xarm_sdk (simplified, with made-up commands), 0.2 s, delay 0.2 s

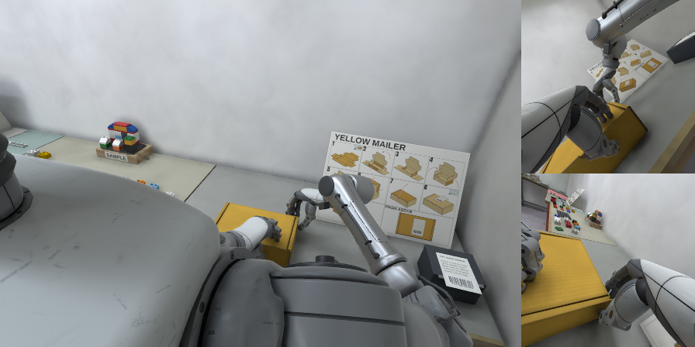R 693 -161 851, -5 24 -97, 67 73 15, 30, tips 15 28 134, 25 73 135, 7 74 135, -11 74 132. L 542 -108 866, 49 -18 -85, -79 31 -52, 42, tips 14 -22 134, 25 -80 136, 6 -81 135, -11 -80 131. Base. Camera -45 -214 1437, 84 20 -50, 26 -96 6
right.set_servo_cartesian([692.9, -160.8, 850.7, 171.2, -11.3, 139.0])
right.set_gripper_position(244)
right.move_thumb(14.8, 27.8, 134.1)
right.move_index(24.9, 73.4, 135.3)
right.move_middle(6.7, 74.1, 135.3)
right.move_ring(-11.4, 74.3, 131.8)
left.set_servo_cartesian([542.4, -108.4, 866.0, -148.5, 0.8, -111.2])
left.set_gripper_position(343)
left.move_thumb(13.9, -22.1, 133.9)
left.move_index(24.8, -79.9, 135.9)
left.move_middle(6.2, -80.6, 135.3)
left.move_ring(-11.5, -80.0, 131.2)
base.move(0.0, 0.0, 0.0)

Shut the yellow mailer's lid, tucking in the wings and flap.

right.set_servo_cartesian([698.7, -188.8, 865.9, 171.3, -11.3, 138.2])
right.set_gripper_position(243)
right.move_thumb(15.0, 27.8, 134.1)
right.move_index(24.9, 73.5, 135.3)
left.set_servo_cartesian([544.3, -107.2, 896.7, -149.2, 0.8, -111.5])
left.set_gripper_position(337)
left.move_thumb(14.1, -22.2, 134.1)
left.move_index(24.8, -79.8, 135.9)
left.move_middle(6.2, -79.0, 136.1)
base.move(0.1, -0.1, 0.0)
